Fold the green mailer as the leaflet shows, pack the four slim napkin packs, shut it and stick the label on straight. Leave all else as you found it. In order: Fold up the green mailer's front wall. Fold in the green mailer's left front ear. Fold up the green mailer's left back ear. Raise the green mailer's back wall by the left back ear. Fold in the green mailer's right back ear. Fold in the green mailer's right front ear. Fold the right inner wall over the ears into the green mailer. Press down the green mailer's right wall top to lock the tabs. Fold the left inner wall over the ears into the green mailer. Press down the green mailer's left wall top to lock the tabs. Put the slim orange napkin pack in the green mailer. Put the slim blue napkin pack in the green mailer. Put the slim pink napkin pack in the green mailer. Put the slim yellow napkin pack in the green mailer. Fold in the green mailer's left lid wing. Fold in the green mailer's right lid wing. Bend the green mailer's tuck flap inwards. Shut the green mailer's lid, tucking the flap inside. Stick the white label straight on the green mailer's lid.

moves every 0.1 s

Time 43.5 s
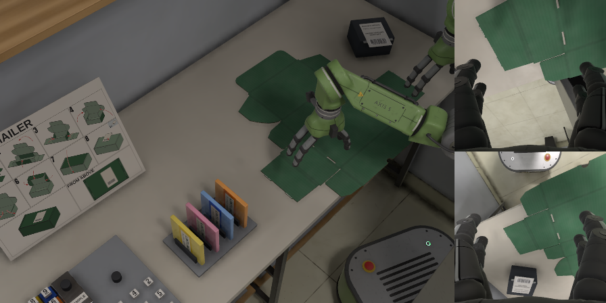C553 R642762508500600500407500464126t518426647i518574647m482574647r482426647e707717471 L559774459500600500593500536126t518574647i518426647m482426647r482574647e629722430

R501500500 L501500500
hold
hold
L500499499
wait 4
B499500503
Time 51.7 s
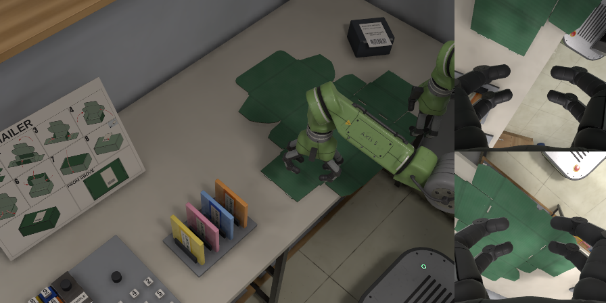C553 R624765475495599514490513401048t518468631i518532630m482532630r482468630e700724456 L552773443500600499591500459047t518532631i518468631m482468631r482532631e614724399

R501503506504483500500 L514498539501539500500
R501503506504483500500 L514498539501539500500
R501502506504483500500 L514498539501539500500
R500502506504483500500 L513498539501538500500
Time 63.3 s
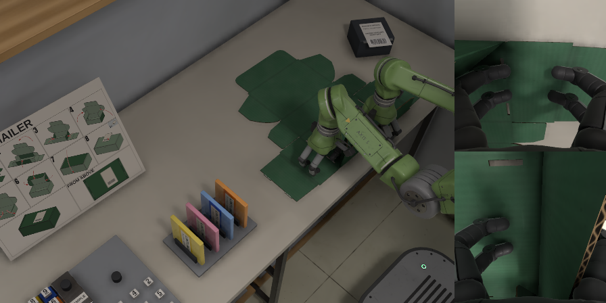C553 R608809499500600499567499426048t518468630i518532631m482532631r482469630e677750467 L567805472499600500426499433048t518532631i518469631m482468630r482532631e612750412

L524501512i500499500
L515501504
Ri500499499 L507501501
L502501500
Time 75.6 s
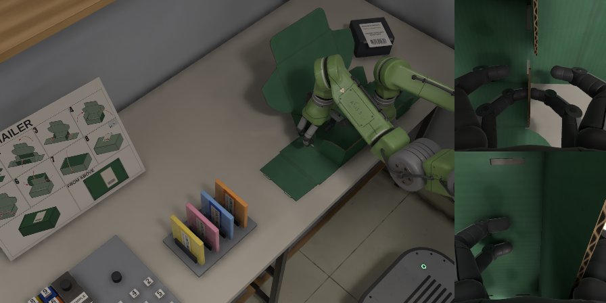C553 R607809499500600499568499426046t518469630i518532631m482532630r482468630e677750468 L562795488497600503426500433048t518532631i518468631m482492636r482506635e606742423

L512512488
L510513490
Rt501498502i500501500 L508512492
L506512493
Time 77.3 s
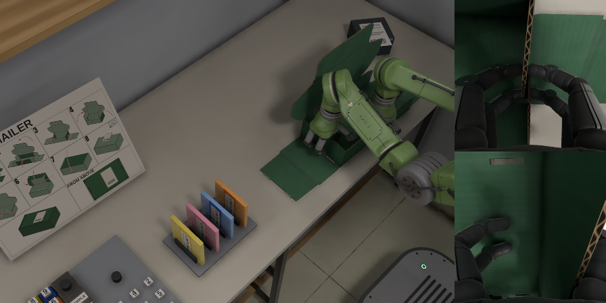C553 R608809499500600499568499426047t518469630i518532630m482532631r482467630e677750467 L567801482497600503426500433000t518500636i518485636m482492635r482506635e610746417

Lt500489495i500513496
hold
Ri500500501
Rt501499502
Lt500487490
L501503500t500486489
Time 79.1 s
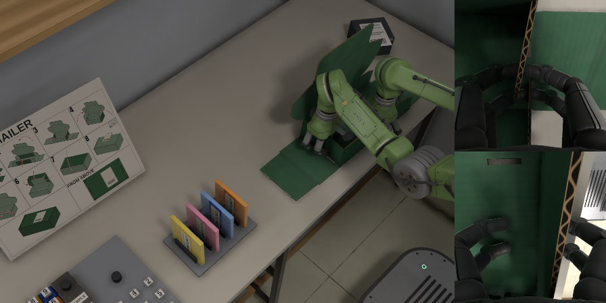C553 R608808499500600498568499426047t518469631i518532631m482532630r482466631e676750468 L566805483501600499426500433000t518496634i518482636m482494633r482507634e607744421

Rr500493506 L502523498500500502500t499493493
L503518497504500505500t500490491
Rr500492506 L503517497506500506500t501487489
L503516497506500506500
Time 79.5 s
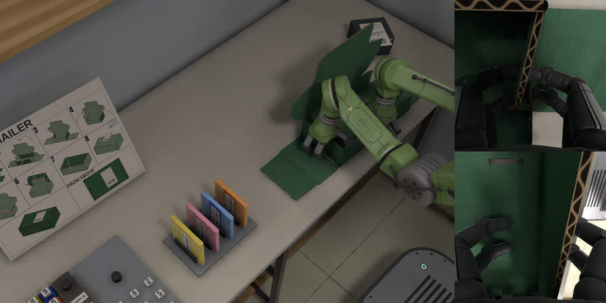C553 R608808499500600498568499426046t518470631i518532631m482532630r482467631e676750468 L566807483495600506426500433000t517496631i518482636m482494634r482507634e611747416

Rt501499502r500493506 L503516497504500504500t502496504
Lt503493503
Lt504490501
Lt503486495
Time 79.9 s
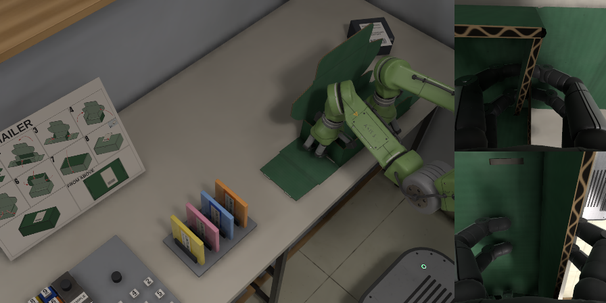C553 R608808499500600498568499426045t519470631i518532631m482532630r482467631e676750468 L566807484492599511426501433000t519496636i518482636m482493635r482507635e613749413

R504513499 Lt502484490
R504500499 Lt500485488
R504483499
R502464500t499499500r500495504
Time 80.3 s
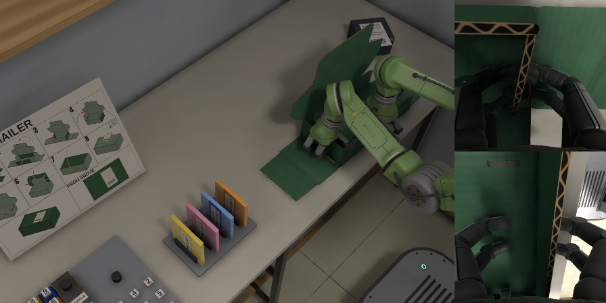C553 R609805499502600497568496426047t519469632i518532631m482532630r482461636e676749468 L566807483492599511425501433000t519495636i518481635m482493635r482507635e613749413

R500451502499501499500t499499499r500504498
R503456509500508499500t500499498r500507495 L503516497499499501500
R506467519500516499500
R509481529500524499500r500503497
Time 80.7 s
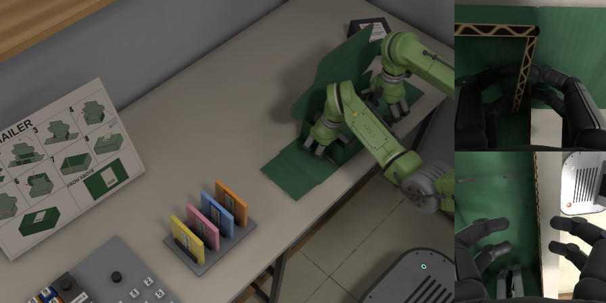C553 R610788502502600497559496419048t519468631i518532631m482532630r482467632e675743470 L566807483492599511425501433000t519495635i518481635m482493635r482507635e613749413

R510490535500529499500
R511496537501531499500
R511497538501532500500
R513499537501532500500
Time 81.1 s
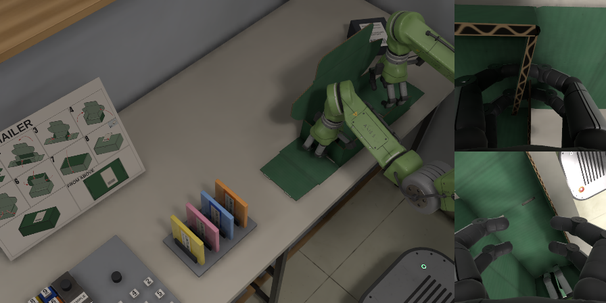C553 R615784517501600497518497402048t519468630i518532631m482532630r482468631e674739475 L566807483492599511425501433000t519495635i518481635m482493634r482507635e613749413

R514501534500532500500
R515504532499531501500
R516507530499531501500
R518510528498531501500
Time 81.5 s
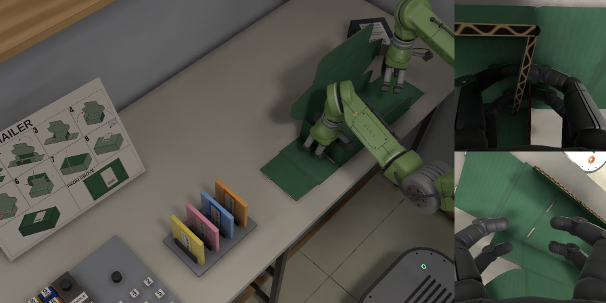C553 R621786531498600495473495404048t519468630i518532631m482532630r482468631e676738481 L566807483492599511425501433000t519495635i518481635m482493634r482507635e613749413

R518510527498532502500
R518510527498532502500
R518510527498531502500e508504509
R518511527498531502500
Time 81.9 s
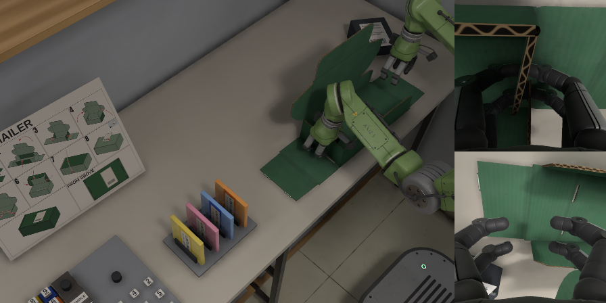C553 R629790542493600493433490427048t519468630i518532631m482532630r482468631e679738485 L566807483492599511425501433000t519495635i518481635m482493634r482507635e613749413

R517511527498531502500
R509514530499531502500
R498520533499531501500
R483525533499526501500
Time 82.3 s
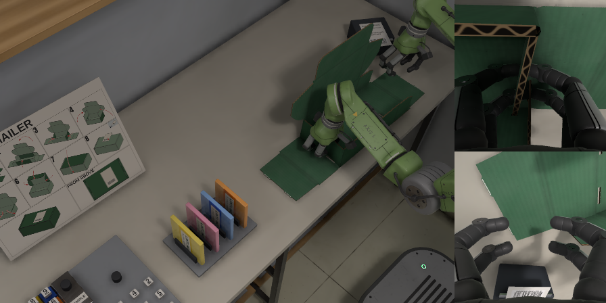C553 R633796554488599495408487464048t519468630i518532631m482532630r482468631e680738492 L566807483492599511425501433000t519495635i518481635m482493634r482507635e613750413

R470527529500520501500
R461522514501510502500
R459516496501500503500
R480508482502490503500
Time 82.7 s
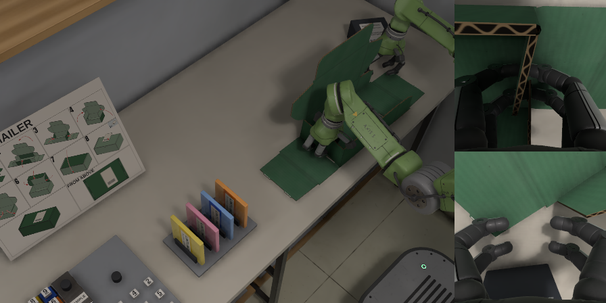C553 R619805561485599496403484481048t519468630i518532631m482532630r482468631e671734500 L566807483492599511425501433000t519495635i518481635m482493634r482507635e613750413

R505502475503483502500
R517499468504479502500
R513498464505477502500
R499498462508478500500
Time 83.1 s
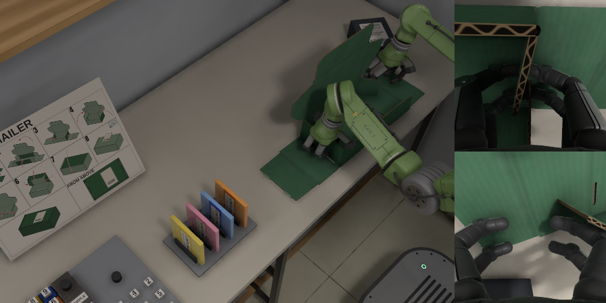C553 R623805549483598498412483455048t519468630i518532631m482532630r482468631e678741488 L566807483492599511425501433000t519495635i518481635m482493634r482507635e613750413

R483498463510480496500
R471499464511485493500i500501499
R466500467510489493500
R468500476506494495500i500501500
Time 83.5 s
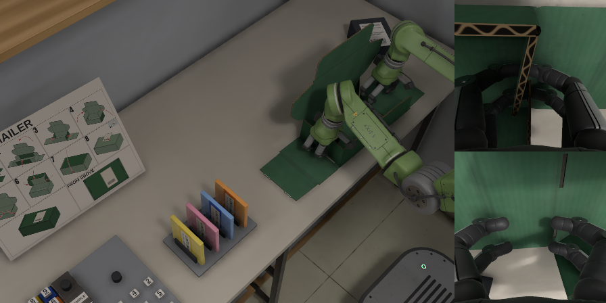C553 R614804534489599509425498434048t519468630i518532630m482532630r482468631e677744477 L566807483492599511425501433000t519495635i518481635m482493634r482507635e613750413

R473501487
R481501498
R489501503
R495500504i500499500m500501501
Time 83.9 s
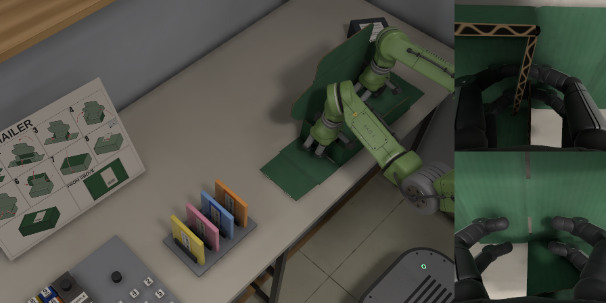C553 R605804531491599511426501433049t519468630i518533631m482532630r482468631e672742478 L566807483492599511425501433000t519495635i518481635m482493634r482507635e613750413

hold
hold
hold
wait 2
R499502502
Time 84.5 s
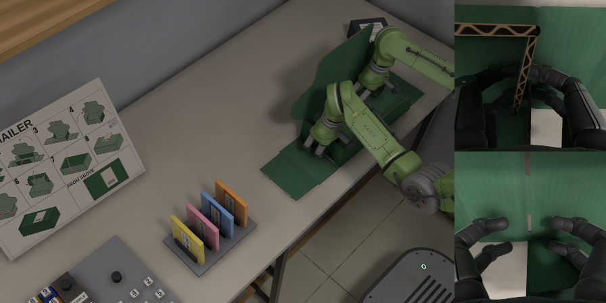C553 R605804532491599511426500433048t519468630i518532631m482532631r482468631e672742479 L566807483492599511425501433000t519495635i518481635m482493634r482507635e613750413

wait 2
Rm500499499
hold
R501500501
R511496504499500499500
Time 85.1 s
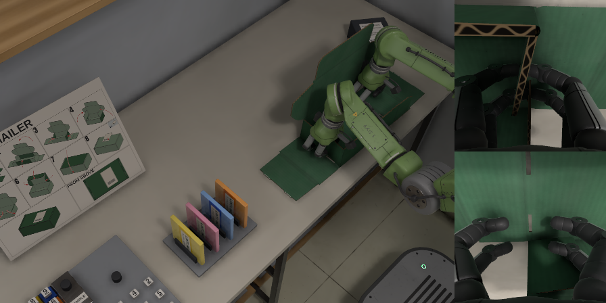C553 R605804532491599510426500433048t519468630i518532631m482532630r482468631e672742479 L566807483492599511425501433000t519495635i518481635m482493634r482507635e613750413

R524491508497500497500
R536490515495500497500
R543491523493500498500
R549497527492500500500
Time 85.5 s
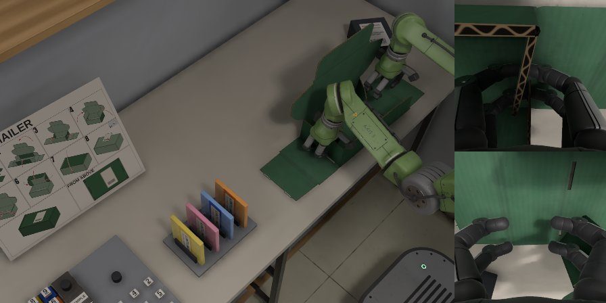C553 R621799539493600503426497433048t519468630i518532631m482532630r482468631e677742480 L566807483492599511425501433000t519495635i518481635m482493634r482507635e613750413

R551502525491500501500
R553506517492500502500e521506506 Le503502497
R553506508493500502500
R549507489
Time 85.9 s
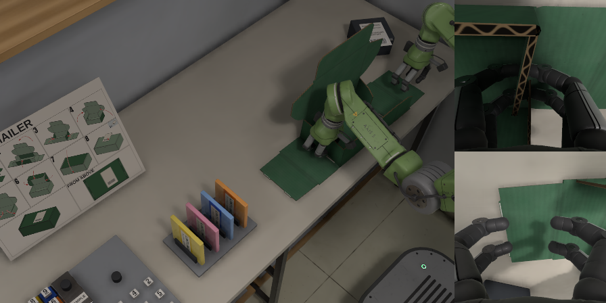C553 R644801544490599492426487434048t519468630i518532631m482532630r482468631e686743483 L566807483492599511425501433000t519495635i518481635m482493634r482507635e613749413

R542506472499500499500
R538506460501500497500
R532506457502500496500
R509508459504500494500
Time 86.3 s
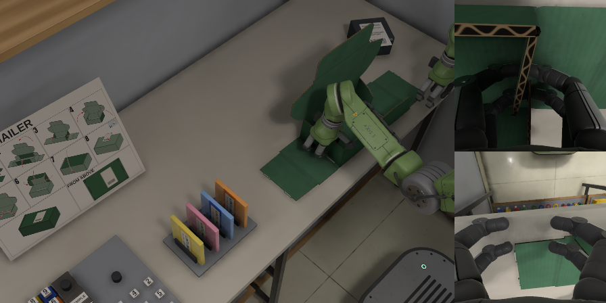C553 R659804528493600494426491433048t519468630i518532631m482532630r482468631e697747465 L566807483492599511425501433000t519495635i518481635m482493634r482507635e613749413

R483509466506500492500
R467507493505500493500
R461503522
R457501533
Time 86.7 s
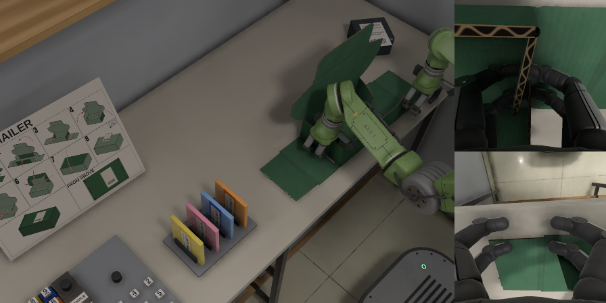C553 R646806528501600500426501433048t519468630i518532631m482532630r482468631e694747465 L566807484492599511425501433000t519495635i518481635m482493634r482507635e613749413

R454500525
R455499507m500500501
R458499491m500501501
R461500478
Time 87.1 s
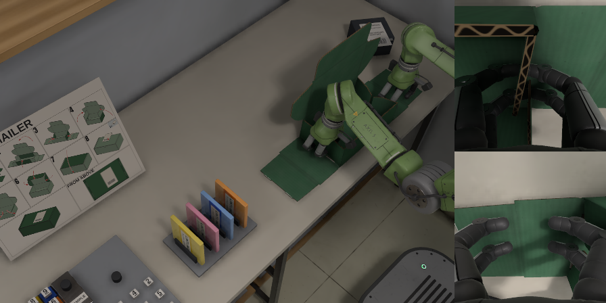C553 R628806530500600500426500433046t519468630i518529631m482532631r482468631e683745475 L566807484491599511426501433000t519495635i518481635m482493634r482507635e613749413

R462501471i500503500m500501500
R474501477i500503500
R488501489
R504499504i500502500
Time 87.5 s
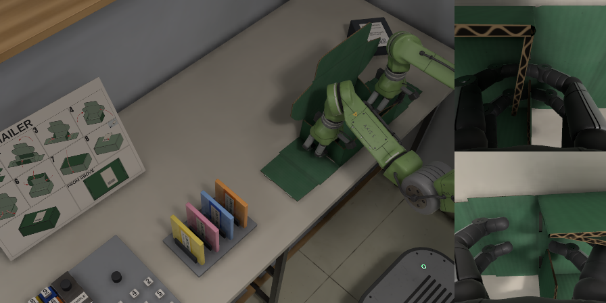C553 R619806522500600500426500433048t519468630i518532631m482532631r482468631e679744474 L566807484492599511426501433000t519495635i518481635m482493634r482507635e613749413

R515497515
R523496525498498502500
R527497531497496503500
R529499535494494505500
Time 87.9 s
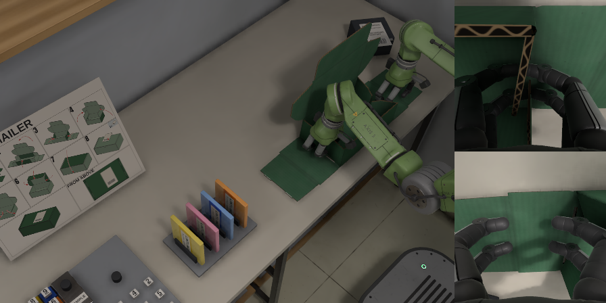C553 R629804533497600497428495431049t519468630i518533631m482532631r482468631e682743477 L566807484492599511426501433000t519495635i518481635m482493634r482507635e613749413

R529501537492492507500i500499500
R527501536492491508500
R524501532492492508500
R519502526493493506500
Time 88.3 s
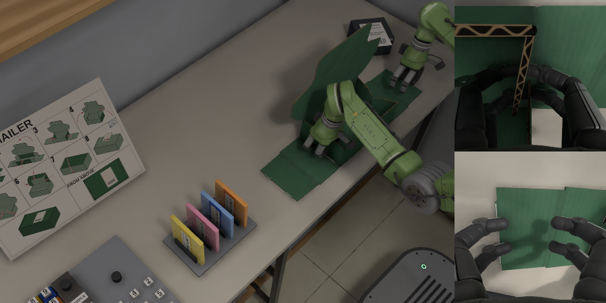C553 R640805546487598483438478424049t519468630i518532631m482532631r482468631e684741487 L566807484492599511426501433000t519495635i518481635m482493634r482507635e613749413

R514501520495495504500
R508501511498497502500
hold
hold
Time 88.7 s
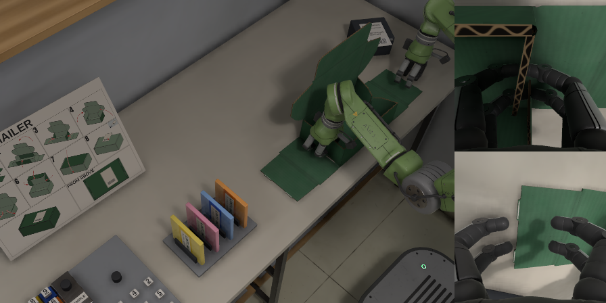C553 R643805550484597479442474423049t519468630i518532631m482532631r482468631e684740493 L566807484492599511426501433000t519495635i518481635m482493634r482507635e613749413

hold
hold
hold
L502510498
L501505499
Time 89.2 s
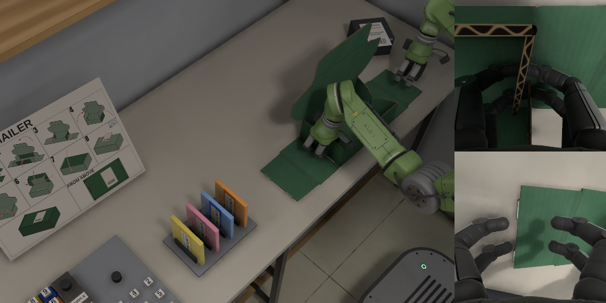C553 R643805550485597480442474423049t519468630i518532631m482532631r482468631e684740493 L566807484492599510426501433000t519495635i518481635m482493635r482507635e613749413

L501501500
L500499500
L500499500t499499498
Lt498498495
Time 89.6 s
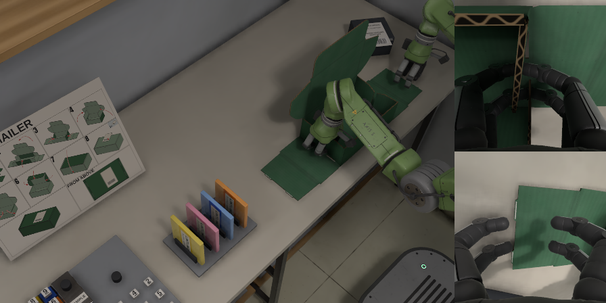C553 R643805550485597480442474423049t519468630i518532631m482532631r482468631e685740493 L566806484492599510426500433000t519496636i518482637m482493635r482507636e613749413

Lt498499496
Lt498494494i500513495m500512494
Lt500488491
hold
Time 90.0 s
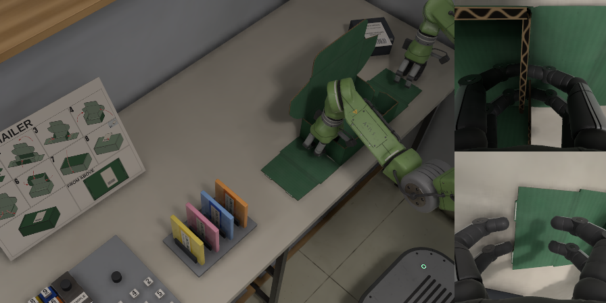C553 R643805550485597480442474423049t519468630i518532631m482532631r482468631e685740493 L566806484491599509426500433000t517500636i518486637m482493635r482507636e613749413

hold
hold
Re499494502 L501505498e501495499
L502510497
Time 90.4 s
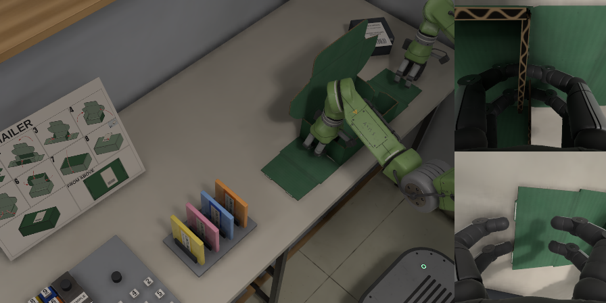C553 R643805550485597479442474423049t519468630i518532631m482532631r482468631e685739493 L566806484491599510426500433000t518499636i518485637m482493635r482507636e613748413

L503514496
L503516495
L503516495
L503516495
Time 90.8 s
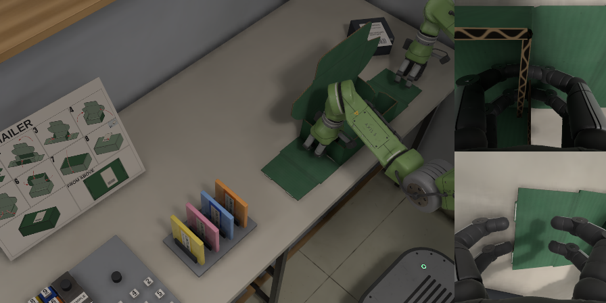C553 R643805550485597480442475423049t519468630i518532631m482532631r482468631e684738493 L566807484491599511426500433000t518498635i518485635m482493634r482507635e613748413

R499500500
hold
R499500500
R497499504500499500500
R495499507500498500500
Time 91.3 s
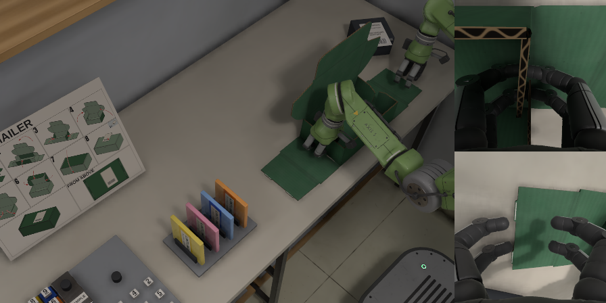C553 R643805551485597479442474422049t519468630i518532631m482532631r482468631e684738494 L566807484491599511426501433000t518498634i518485635m482493634r482507635e613748413

R496503506
R498508502
R500508500
R499505499500500500500
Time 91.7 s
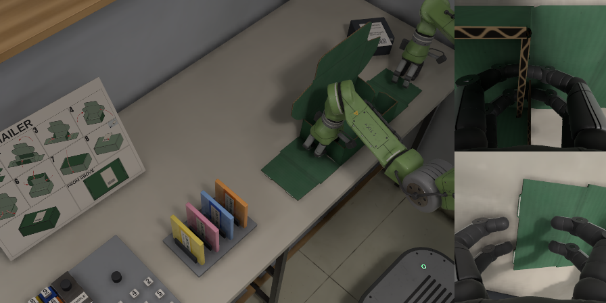C553 R642807552485597479444474422049t519468630i518532631m482532631r482468631e683738496 L566807484491599511426501433000t518498634i518485635m482493634r482507635e613748413

R497503497500499500500
R495502494499498500500
R495502494
R496502494500499500500t499500501
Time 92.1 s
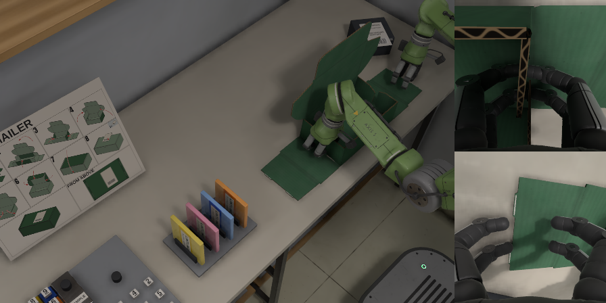C553 R641807551485597479445474421048t519468630i518532631m482532631r482468630e682738496 L566807484491599511426501433000t518498634i518485635m482493634r482507635e613748413

R497501495501499501500
R498501496501499503500
R499501497504499506500r500503500
R499501498507499509500r500504500
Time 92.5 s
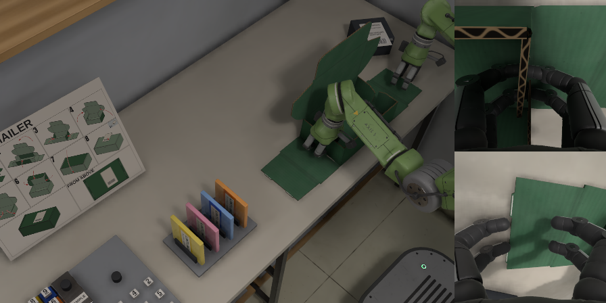C553 R640807551482597483447475419048t518468630i518532631m482532631r482465631e684740492 L566807484491599511426501433000t518498634i518485635m482493634r482507635e613748413

R499500497508499511500r500505500
R499499497509500512500r500506499
R498499497509502512500
R496499498508505512500t501499501r500507499
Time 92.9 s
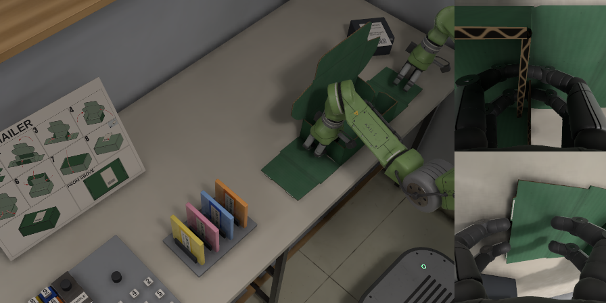C553 R640806551467594496449478417048t518469630i518532631m482532631r482465632e690745482 L566807484491599511426501433000t518498634i518485635m482493634r482507635e613748413

R495499498507510511500r500508498
R493500498504514509500t501499501r500508498
R492500498501518506500t500499501r500508498
R491501499498521505500r500508498
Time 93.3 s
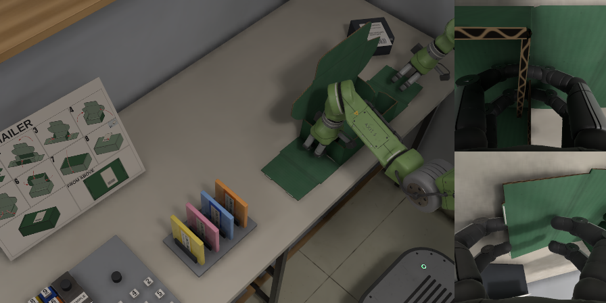C553 R638805551456589509437477426048t519468631i518532631m482532631r482466631e694748474 L566807484491599511426501433000t518498634i518485635m482493634r482507635e613748413

R492501501496524504500t500499501r500508498
R492501503494526503500r500508498
R494502505489527499500
R495504506484525496500
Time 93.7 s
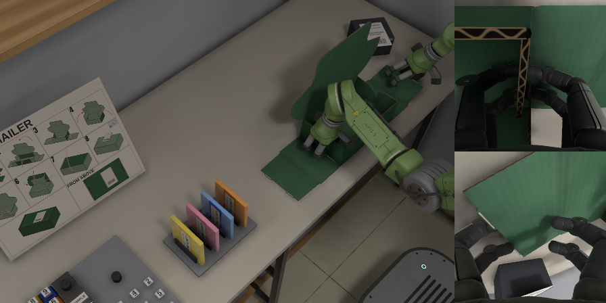C553 R636805553459590517416470456049t519467631i518532631m482532631r482470630e694748473 L566807484491599511426501433000t518498634i518485635m482493634r482507635e613748413

R496506505480516491500
R496507501478503488500t500500501r500502500
R496505495484487490500t499501501r500500501
R496502489492475494500r500499502
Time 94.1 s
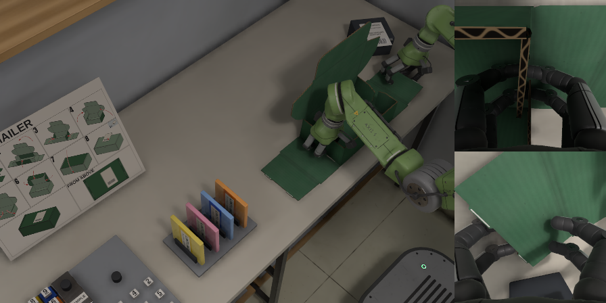C553 R635807553473596495409473469049t519467631i518532631m482532631r482472629e686741488 L566807484491599511426500433000t518498634i518485635m482494634r482507635e613748413

R497501490497480498500r500499501
Rt500501501r500498501
Rr500498500
R500500500500500500500r500498500
